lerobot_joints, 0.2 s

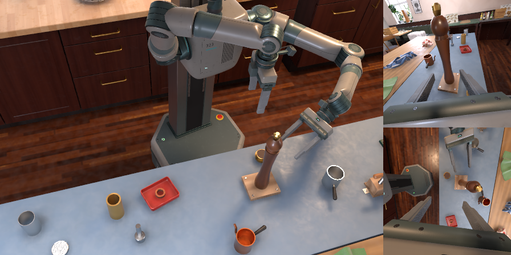R joints 149 18 -126 85 -35 89 156, 549 -112 418, 0 0 -100, 95 -31 0, 100. L joints 82 40 -78 97 120 -43 -41, 664 7 187, 12 -88 -46, -99 -13 -1, 80. Torso joints 598. Base. Camera 1253 -767 1426, -54 31 -79, 46 89 3
{"right_j1.pos": 148.9, "right_j2.pos": 18.0, "right_j3.pos": -126.3, "right_j4.pos": 84.9, "right_j5.pos": -35.2, "right_j6.pos": 88.8, "right_j7.pos": 155.6, "right_grip.pos": 78, "left_j1.pos": 81.8, "left_j2.pos": 40.4, "left_j3.pos": -78.3, "left_j4.pos": 97.4, "left_j5.pos": 120.1, "left_j6.pos": -42.6, "left_j7.pos": -41.0, "left_grip.pos": 63, "t1.pos": 597.8, "forward.pos": 0.0, "left.pos": 0.0, "turn_left.pos": 0.0}

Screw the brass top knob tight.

{"done": true}
